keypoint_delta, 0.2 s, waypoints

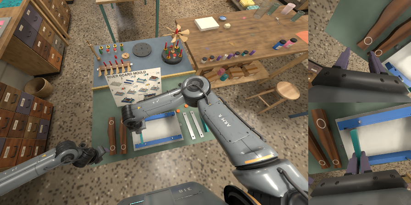R -99 726 112, 1 100 0, 98 -1 21, 11. L -335 755 -48, 0 100 0, 75 0 67, 54. Base. Head -12 67. Camera 1707, 0 92 39, 100 0 0

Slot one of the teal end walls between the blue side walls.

R468512500510500501487500499 L500500500 B500500500
